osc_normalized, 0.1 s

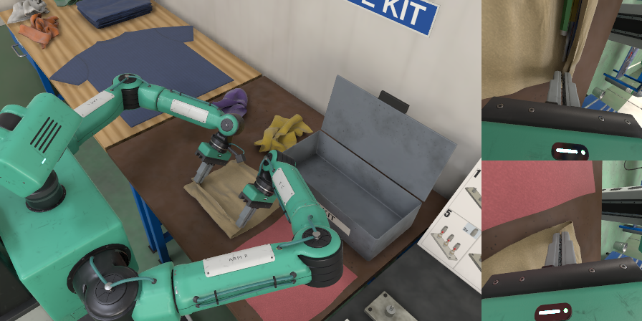R 473 -122 31, -67 0 -74, -74 1 67, 2. L 476 101 33, -66 1 -75, -75 1 66, 4. Base. Camera 49 -682 1012, 43 56 -71, 78 -62 -2

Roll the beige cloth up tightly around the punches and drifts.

[-0.003, 0.004, 0.001, 0.007, -0.012, 0.000, 0.69, -0.003, 0.003, 0.007, 0.000, 0.000, 0.000, 0.69, 0.000, 0.000, 0.000]
